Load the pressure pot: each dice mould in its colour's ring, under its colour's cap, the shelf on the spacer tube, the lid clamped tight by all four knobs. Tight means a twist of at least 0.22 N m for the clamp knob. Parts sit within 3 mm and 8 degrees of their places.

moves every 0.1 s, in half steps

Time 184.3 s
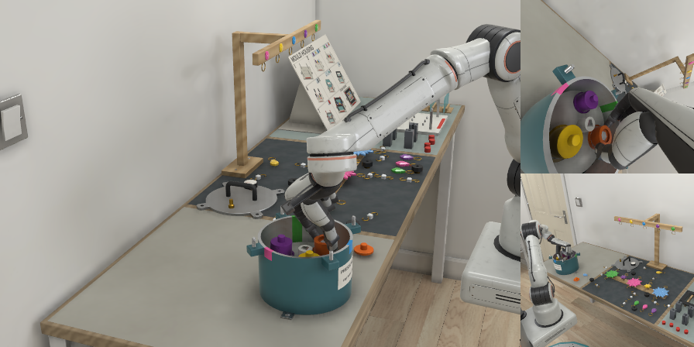C521 R532668584532593518449500586022t521535676i521594678m509563589r486560579l469560572e617573595

R502500502
hold
hold
hold
R504500499
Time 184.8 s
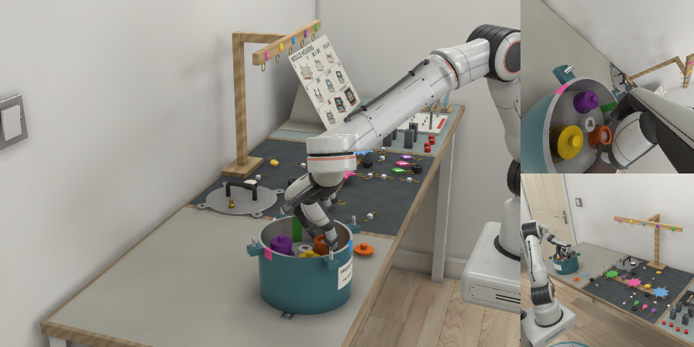C521 R532668584532593518449500586022t521535676i521594678m509563589r486560579l469560572e617573595

hold
R502502498
hold
R502502500
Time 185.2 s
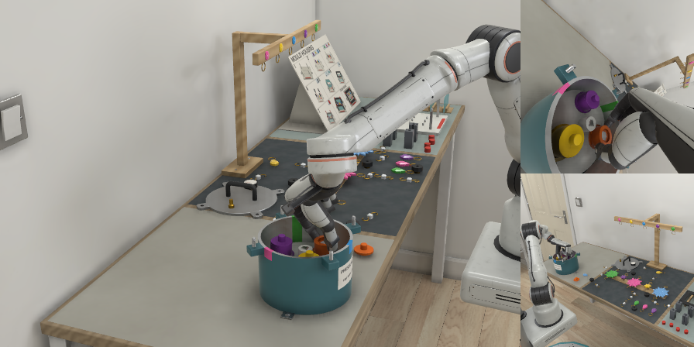C521 R532668584532593518449500586022t521535676i521594678m509563589r486560579l469560572e617573595

hold
hold
R502500502
R501500504
R501500506
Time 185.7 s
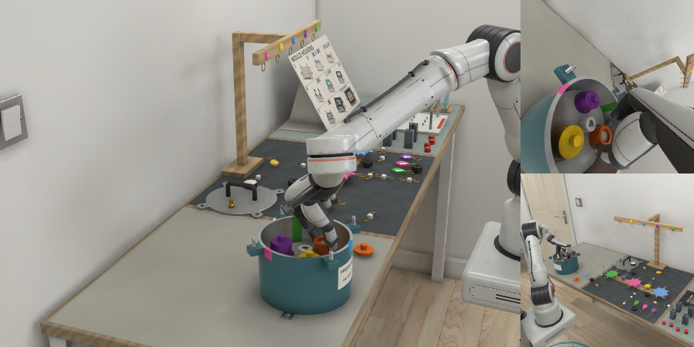C521 R532668584532593518449500586022t521535676i521594678m509563589r486560579l469560572e617573595

hold
R501498504
R502498502
hold
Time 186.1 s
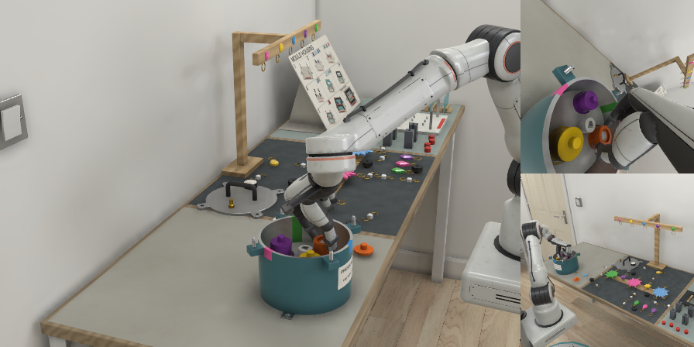C521 R531668585532593518449501586022t521535676i521594678m509563589r486560579l469560572e617573595

R504500499
hold
hold
hold
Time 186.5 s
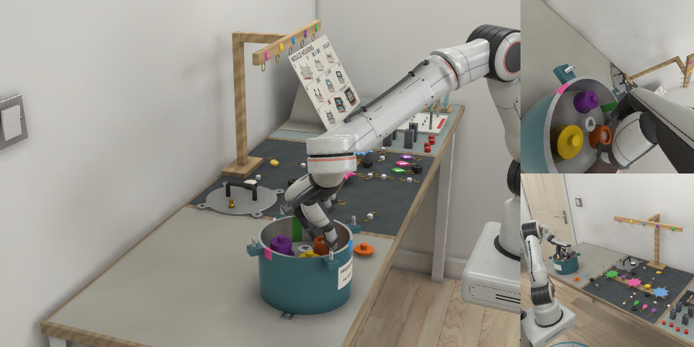C521 R532668584532593518449500586022t521535676i521594678m509563589r486560579l469560572e617573595

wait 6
Rt500508498i501492498m500501500
Rt500501500i500499500m500501500
Rt500499500i500501500m500499500
Rt500499500i500502500m500499500
Rt500498500i500502500
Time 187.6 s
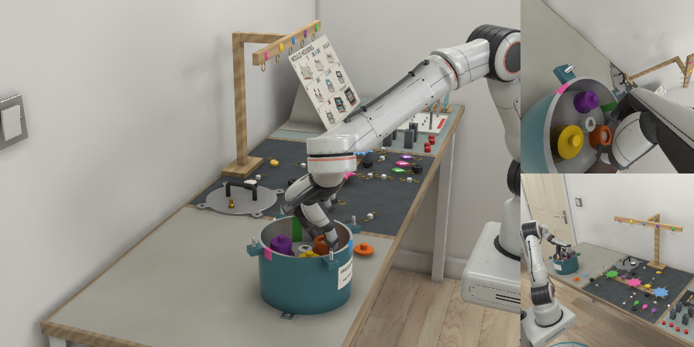C521 R532668584532593518449500586025t521533677i521596678m509563589r486560579l469560572e617573595

Rt500498500i500502500
Rt500494500i500507500m500499505r500498503l500499502
Rm500499508r500498509l501497507
Rt501498500m500501510l501498505
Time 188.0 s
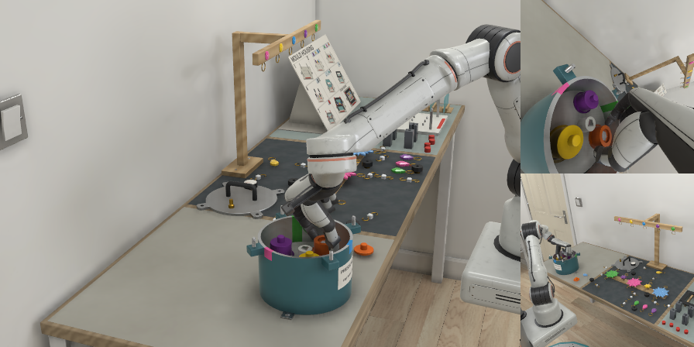C521 R532669584532593518449500586031t521529677i521601678m509562591r486559581l469559573e617573595

Rt501502500m500500509r500499505l501498508
Ri501500500m500500508r500500503l501499506
Rm500500503r500500503
R502484500i500499500m500500503r500500503
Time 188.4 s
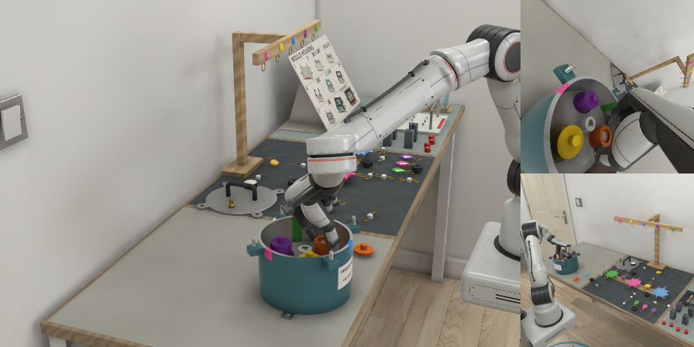C521 R532669584532593518449500586032t522530677i522604678m509562603r486558590l470556583e617573595

R502456500r500500503l500500502
R503436505r500500503
R504432511502504502500
R513444529501512506500
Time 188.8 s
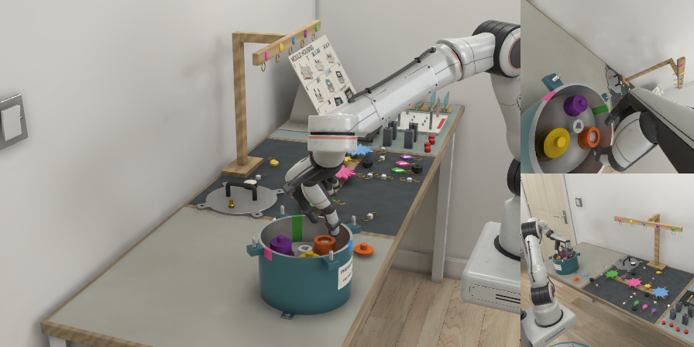C521 R532659585532593518450500586031t522530677i521603678m509561605r486558593l469556585e620571597

R525460558500522512500
R542480584501532516500
R560502596500536518500m500500501
R572530590499536516500
